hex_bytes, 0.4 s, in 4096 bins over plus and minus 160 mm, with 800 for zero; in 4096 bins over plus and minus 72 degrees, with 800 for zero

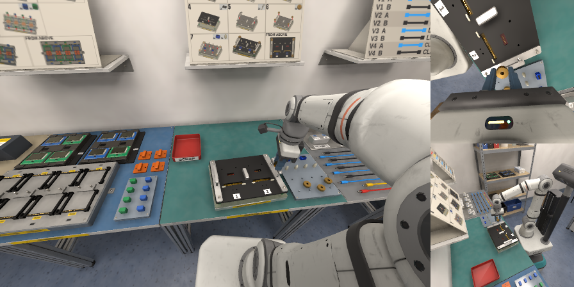R 234 418 338, 1 100 0, 21 0 98, 26. Base. Camera 549, 0 68 73, 100 0 0

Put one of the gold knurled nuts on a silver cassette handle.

CDC86183E8027FB46DFFF800800800
